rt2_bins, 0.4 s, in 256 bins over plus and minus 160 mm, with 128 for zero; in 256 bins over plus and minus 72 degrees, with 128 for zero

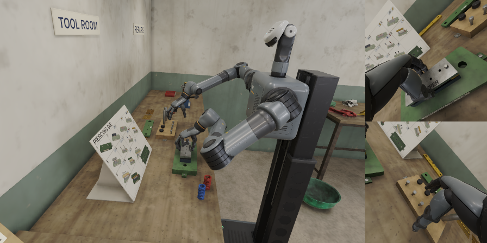R 520 -360 114, -1 0 -100, 88 48 -1, 96, tips 17 -11 122, 29 102 125, 6 103 124, -13 40 67. L 429 -35 66, 1 3 -100, -100 -4 -1, 50, tips 17 -13 124, 27 -79 125, 6 -79 125, -14 -43 56. Base. Camera 385 976 633, 7 -92 -38, -99 -10 6

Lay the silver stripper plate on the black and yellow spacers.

0 144 108 173 129 127 121 96 128 140 128 127 116 128 128 116 128 128 128 128 128 129 132 128 128 128 108 127 147 130 129 117 129 128 117 129 128 128 128 128 128 128
